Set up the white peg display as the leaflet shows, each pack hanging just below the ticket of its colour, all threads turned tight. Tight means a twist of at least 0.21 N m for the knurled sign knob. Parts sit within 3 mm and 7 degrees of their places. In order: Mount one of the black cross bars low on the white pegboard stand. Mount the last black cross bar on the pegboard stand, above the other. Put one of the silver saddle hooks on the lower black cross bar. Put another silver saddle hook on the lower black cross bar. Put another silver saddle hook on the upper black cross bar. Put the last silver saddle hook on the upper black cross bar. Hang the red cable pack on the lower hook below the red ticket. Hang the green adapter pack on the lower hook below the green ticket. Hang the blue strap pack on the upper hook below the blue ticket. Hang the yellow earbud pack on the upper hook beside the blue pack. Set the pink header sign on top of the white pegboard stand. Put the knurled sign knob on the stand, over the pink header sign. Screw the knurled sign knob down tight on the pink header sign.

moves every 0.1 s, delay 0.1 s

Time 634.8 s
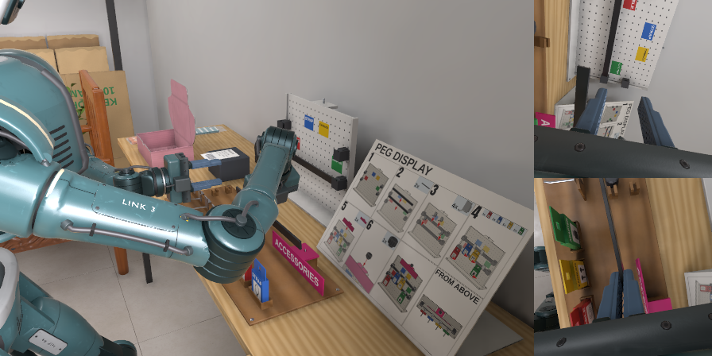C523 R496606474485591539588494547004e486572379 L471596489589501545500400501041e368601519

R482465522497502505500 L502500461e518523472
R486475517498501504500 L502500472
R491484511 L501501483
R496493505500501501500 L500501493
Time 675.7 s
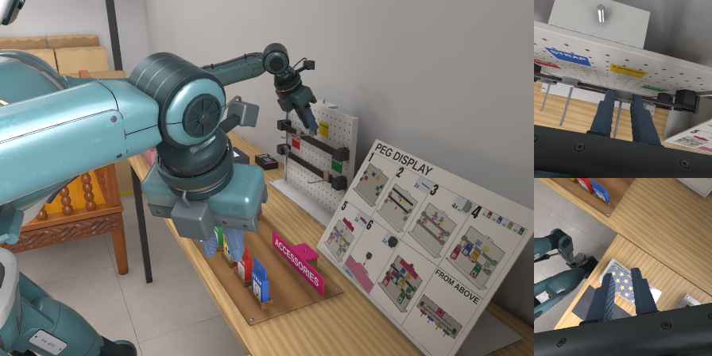C523 R488566358511591541596501473022e426526287 L530579534547585523548497412021e432552517

L501513501
L500512500
L500511499
hold
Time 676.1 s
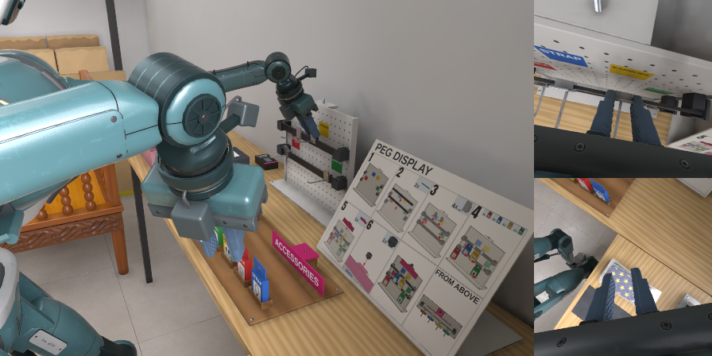C523 R488566358511591541596501473022e426526287 L531585534547585523547498412021e431555517

hold
hold
hold
L500499500500500500510
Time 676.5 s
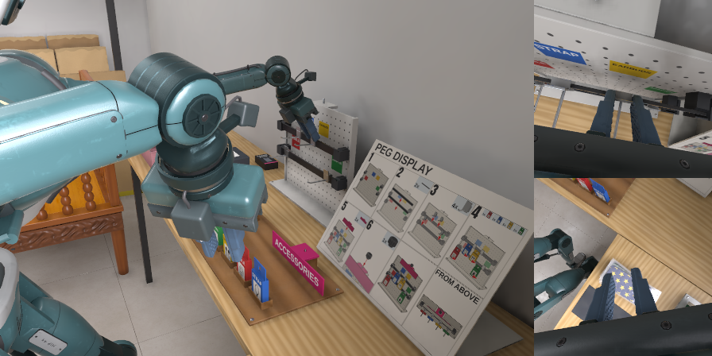C523 R488566358511591541596501473022e426526287 L531586534547585523547498412021e431555517

L500499500500500500509
hold
hold
L499499500
L497495499
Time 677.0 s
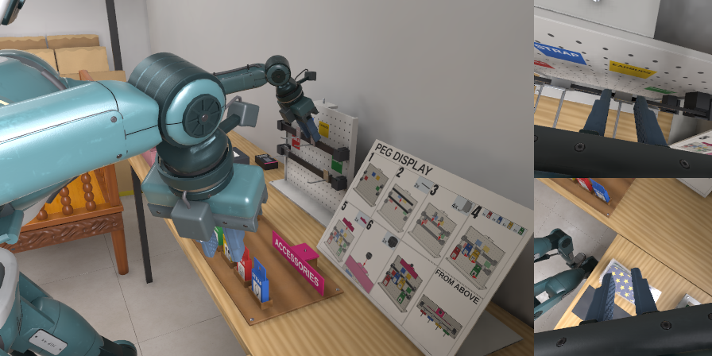C523 R488566358511591541596501473022e426526287 L531586534547585523547498412030e431555517

L492490497
L481485491
L470485484e477503523
L462491476499500501500e473506524
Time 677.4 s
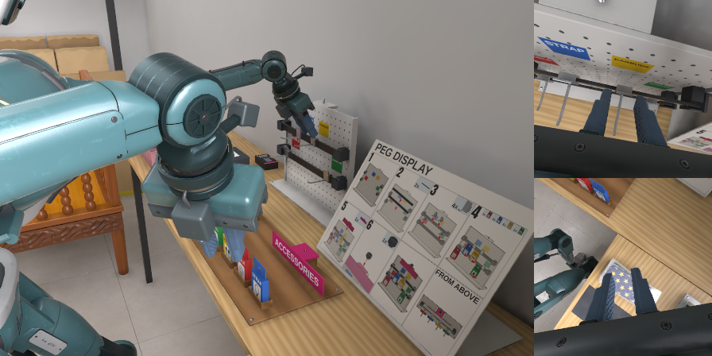C523 R488566358511591541596501473022e426526287 L525581531548585523547498412030e425556523

L459499468e475509520
L465509461500500500500
L473515456501500499500
L478519453501501499500
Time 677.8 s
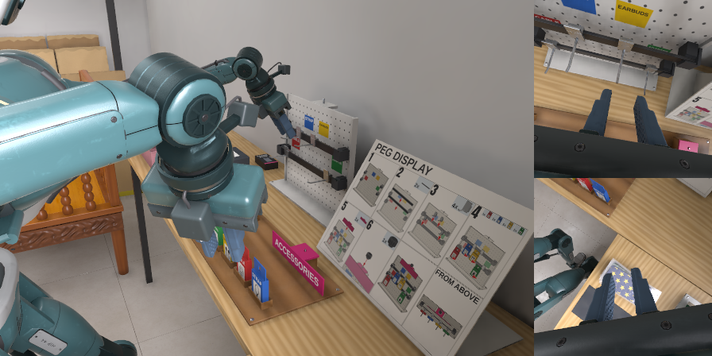C523 R488566358511591541596501473022e426526287 L510581517548585523547497412030e417561529

L480520452501501498500
L481521452501500498500
L481520452501500498500
L481520452501500498500
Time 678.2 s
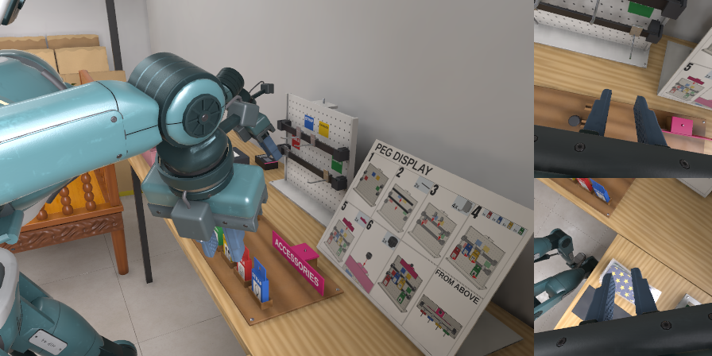C523 R488566358511591541596501473022e427526287 L502590498551583525547498412030e417567527

L481520453501501498500
L481520453501501498500
L481519453502500498500
L481520453502500498500
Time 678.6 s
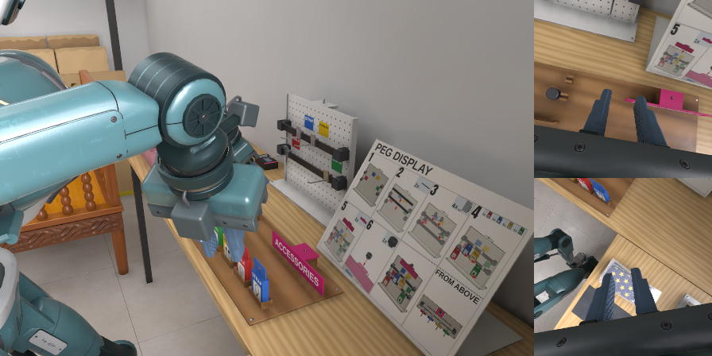C523 R488566358511591541596501473022e427526287 L494598478553580526546498411030e421574520

L481520453501501498500
L481520453501501498500
L482519454501500498509
L484517460501500498500
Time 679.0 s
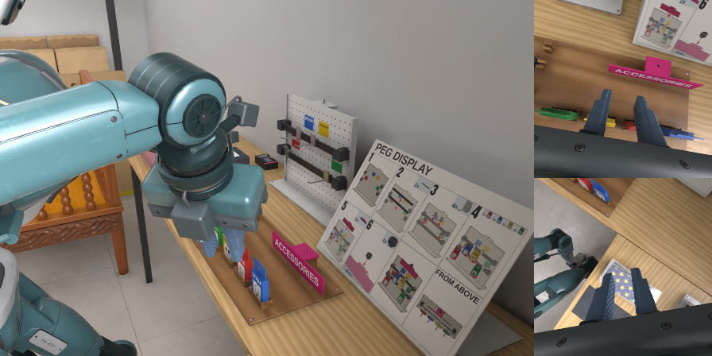C523 R488566358511591541596501473022e427526287 L487607458556578527546499411031e427581508

L487516468501500498521
L490519477
L493521484500501499518
L496520491
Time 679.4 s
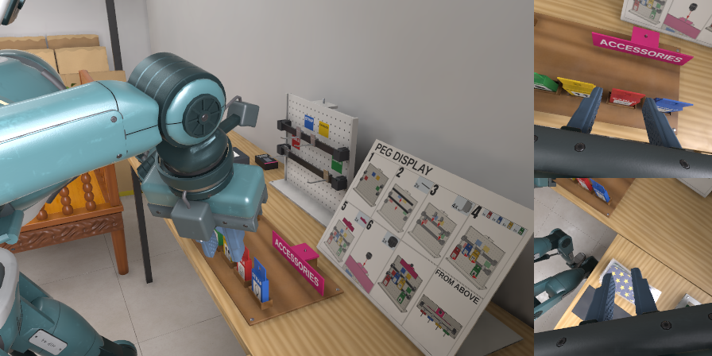C523 R488566358511591541596501473022e427526287 L482615445558577528546499411061e429586500

L499516497500500500500
L500510499
hold
hold
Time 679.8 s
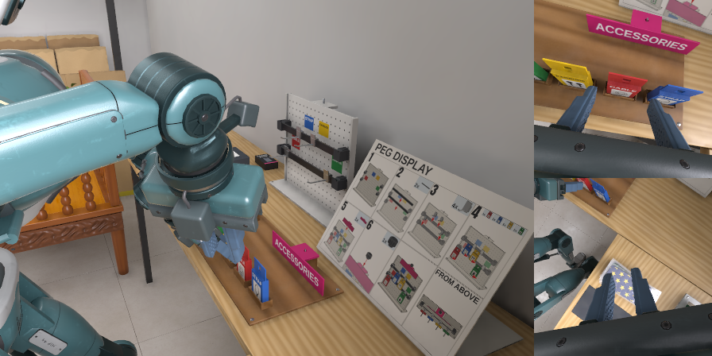C523 R488566358511591541596501473022e426526287 L481620444558576528545498411066e428588499

L500500501
hold
L503503502
L506507503500499501500
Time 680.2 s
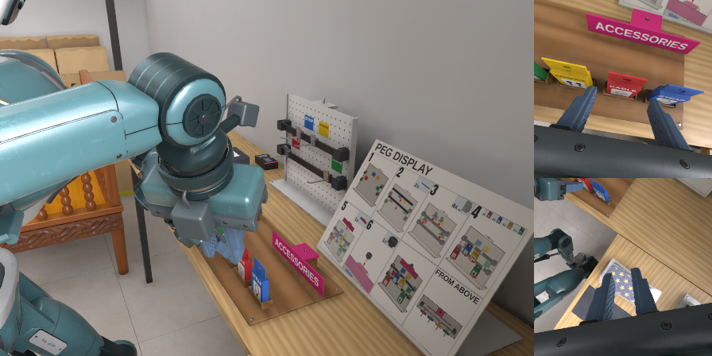C523 R488566358511591541596501473022e426526287 L482620444558576528545498411066e428588500

L510514505
L513517506499499501500
L513518507
L512516506
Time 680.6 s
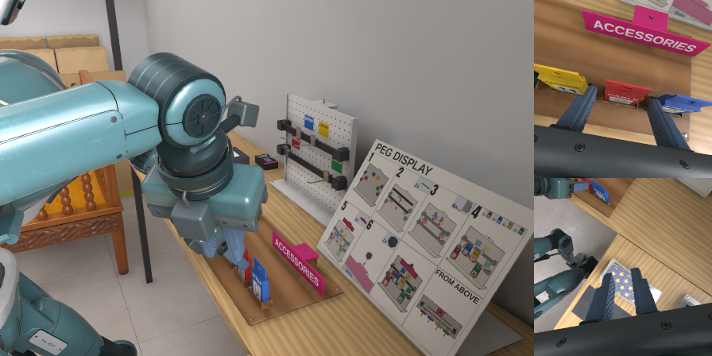C523 R488566358511591541596501473022e426526287 L486627447557577529547498412066e427589500

L509513504
L507509503
L504505501
hold
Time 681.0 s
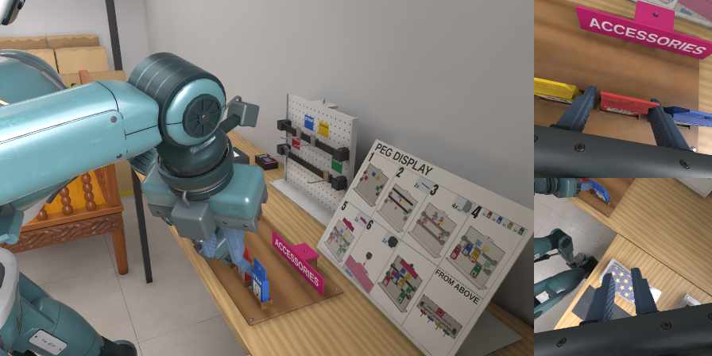C523 R488566358511591541596501473022e426526287 L490631448556577529547499412066e427589500

L500500500
L500500500500500500481
hold
hold
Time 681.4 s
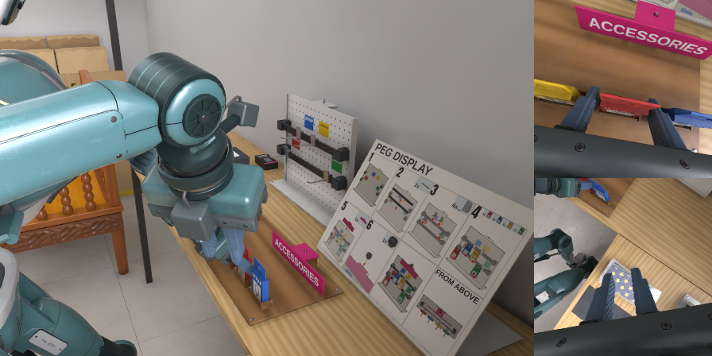C523 R488566358511591541596501473022e426526287 L490631448557577529547499412052e427589500

hold
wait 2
L500493500500500499497
L500486499
L500477499
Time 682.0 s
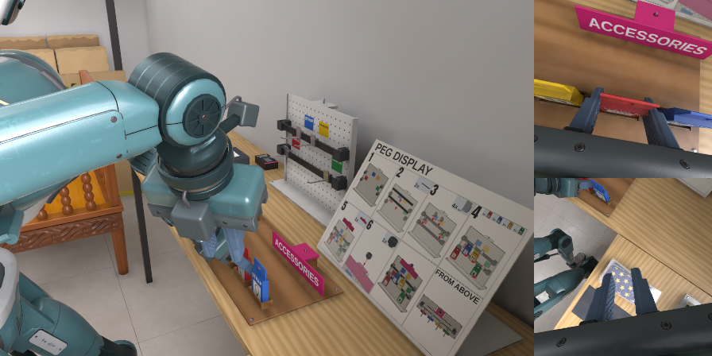C523 R488566358511591541596501473022e426526287 L490629448557577529547498412049e427588500

L502472501
L512467506
L523469513
L529476525
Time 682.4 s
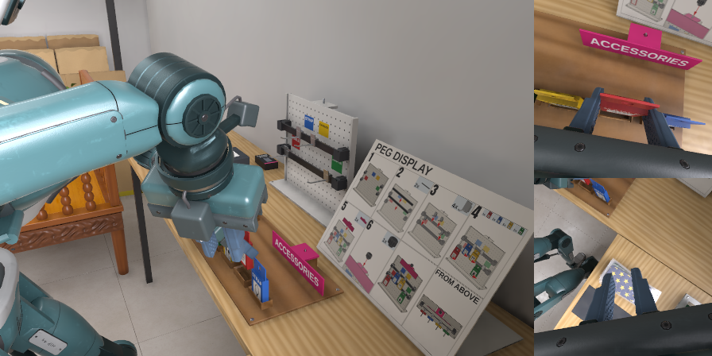C523 R488566358511591541596501473022e426526287 L493617449557577529547498412049e430583502

L528487537
L515495547
L501500553
L492502555
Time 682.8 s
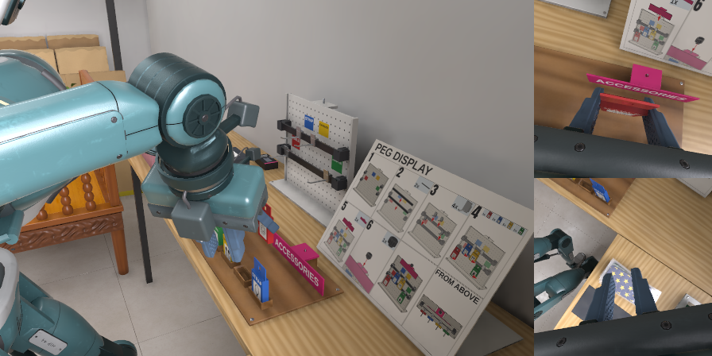C523 R488566358511591541596501473022e426526287 L501612466557577529547498412049e425578513

L491503555
L491502555
L491502555
L491503555
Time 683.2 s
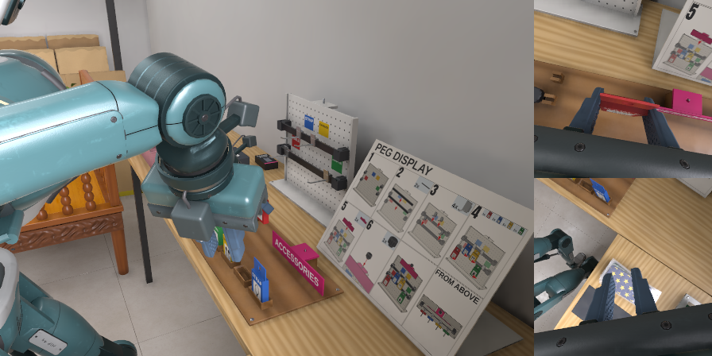C523 R488566358511591541596501473022e426526287 L497613489557577529547498412049e411575528

L492503554
L492502555
L492502555
L491502555
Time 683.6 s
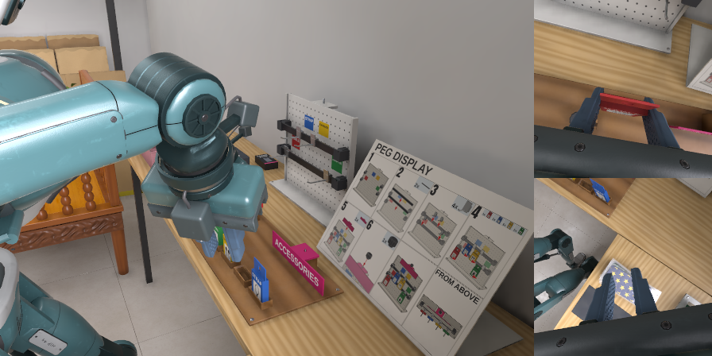C523 R488566358511591541596501473022e426526287 L493614512558577529547498412049e396570537

L491502554
L491502554
L492502555
L496503554
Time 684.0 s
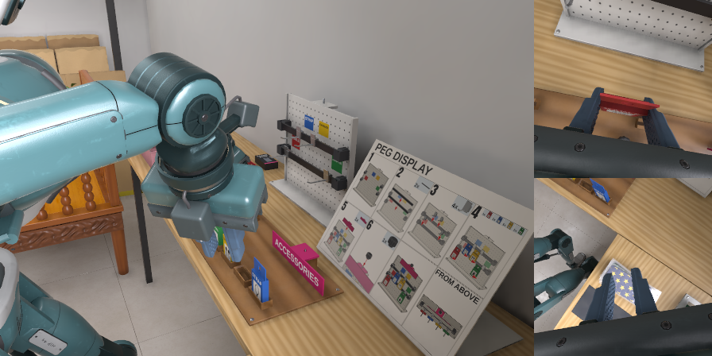C523 R488566358511591541596501473022e426526287 L490615535558576529547498412049e385565541

L502504550
L512505542
L521505532
L522504520
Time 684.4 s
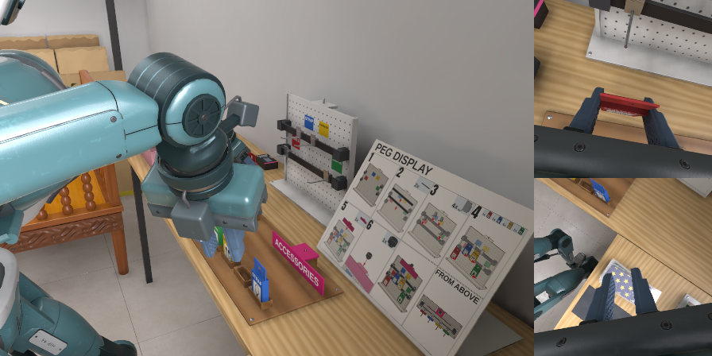C523 R488566358511591541596501473022e426526287 L492616554558576529547498412049e387565541

L517503510
L509502503
hold
hold
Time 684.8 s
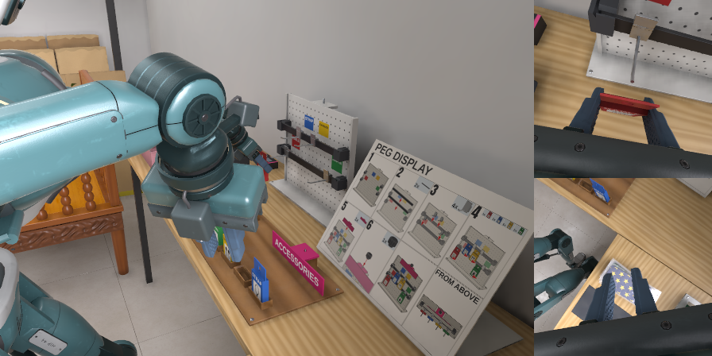C523 R488566358511591541596501473022e426526287 L498618558558576529547498412049e392566539

hold
L504501502
L509503504
L511503505500500501500
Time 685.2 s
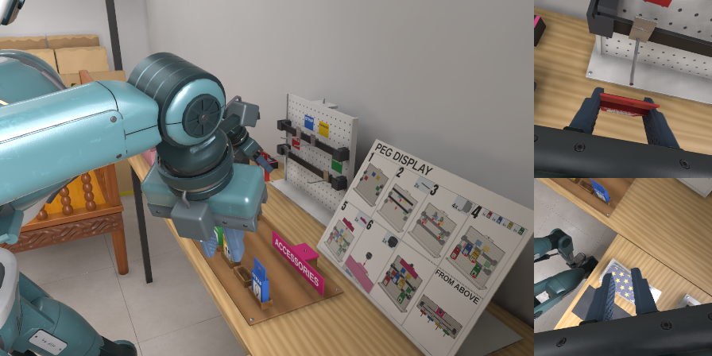C523 R488566358511591541596501473022e426526287 L500618560558576529547498412049e393566539

L511503504
L509503504
L508504504
L509503505
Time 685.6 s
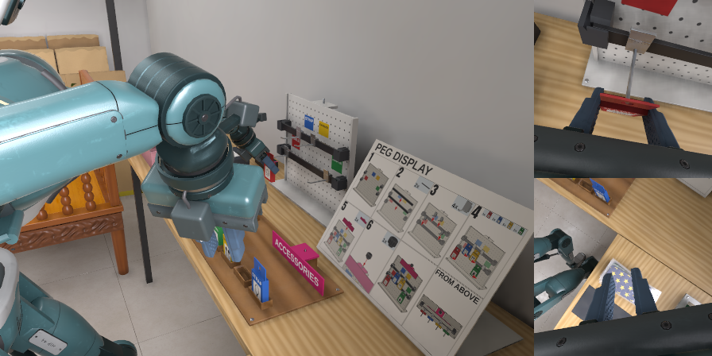C523 R488566358511591541596501473022e426526287 L503619561557577529547499412049e398567537

L510503505
L512502506
L513501506
L512501505
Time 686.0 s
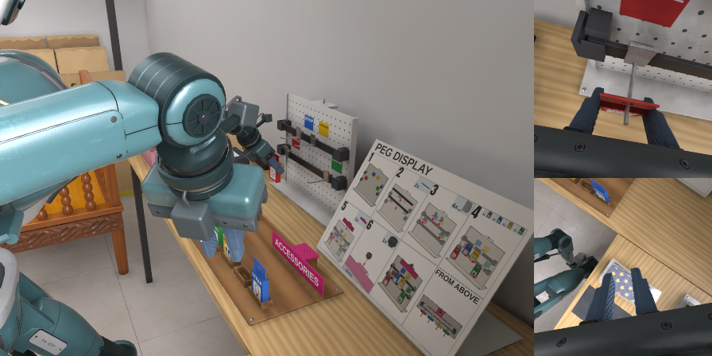C523 R488566358511591541596501473022e426526287 L508620564557577529547499412049e404568534

L508502504
L504502503
hold
hold
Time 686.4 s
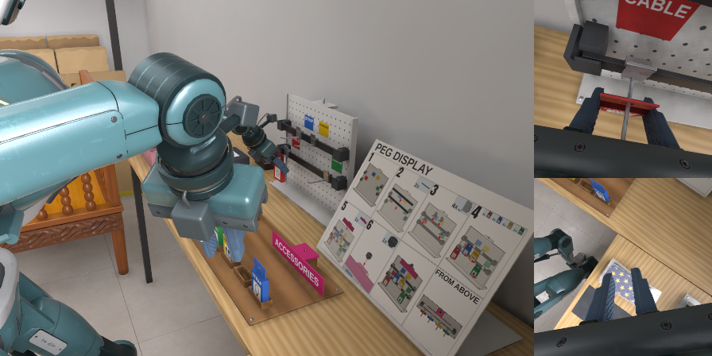C523 R488566358511591541596501473022e426526287 L510621565557577529547499412049e407568533

hold
L500500500500500500509
hold
hold
hold
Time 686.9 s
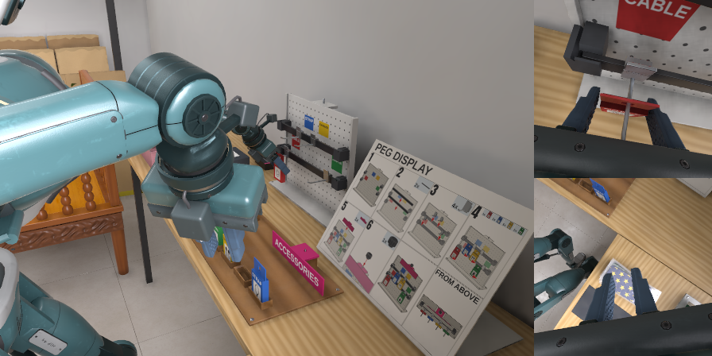C523 R488566358511591541596501473022e426526287 L510621565557577529547499412058e406568533

L498497499
L494492497
L486486493
L475482488
